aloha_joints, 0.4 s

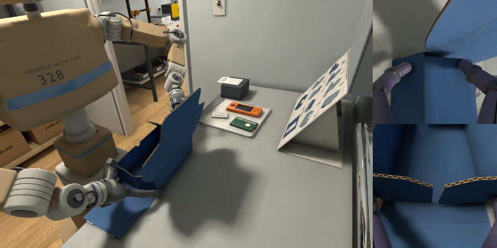R joints 63 35 -83 74 -44 28 125, 427 -95 18, -3 82 -57, 100 4 0, 126, tips 0 -82 141, 0 84 140. L joints 63 53 -100 111 7 -16 -132, 469 122 87, 61 -68 -41, 3 -50 87, 68, tips 0 43 146, 0 -42 146. Torso joints 462. Base. Camera 838 -388 525, -48 69 -54, 85 53 -8
[1.102, 0.918, -1.749, 1.944, 0.117, -0.277, -2.307, 0.54, 0.000, 0.043, 0.146, 0.000, -0.042, 0.146, 1.102, 0.611, -1.449, 1.284, -0.763, 0.483, 2.175, 1.00, 0.000, -0.082, 0.141, 0.000, 0.084, 0.140, 0.462, 0.000, 0.000, 0.000]

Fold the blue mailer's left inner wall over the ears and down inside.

[1.135, 0.870, -1.753, 1.994, 0.051, -0.472, -2.332, 0.37, 0.000, 0.036, 0.146, 0.000, -0.037, 0.146, 1.103, 0.610, -1.450, 1.283, -0.763, 0.483, 2.172, 1.00, 0.000, -0.079, 0.143, 0.000, 0.076, 0.144, 0.462, 0.000, 0.000, 0.000]
